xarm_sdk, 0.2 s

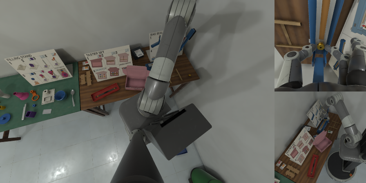R 408 -521 103, -5 -21 -98, 98 -21 -1, 26, tips 0 -26 176, 30 102 174, 0 24 178, -30 101 175. Camera -12 128 913, 31 -19 -93, -51 -86 0
arm.set_servo_cartesian([408.0, -521.2, 103.4, -179.6, 12.3, 77.7])
arm.set_gripper_position(148)
arm.move_thumb(0.0, -25.7, 175.5)
arm.move_index(30.3, 101.5, 173.6)
arm.move_middle(0.0, 24.1, 177.9)
arm.move_ring(-30.3, 100.9, 174.6)

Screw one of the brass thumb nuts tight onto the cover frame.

arm.set_servo_cartesian([407.4, -520.1, 103.2, -179.8, 11.9, 103.6])
arm.set_gripper_position(88)
arm.move_thumb(0.0, -20.6, 174.5)
arm.move_index(30.3, 120.5, 160.6)
arm.move_middle(0.0, 15.1, 175.9)
arm.move_ring(-30.3, 122.9, 158.6)
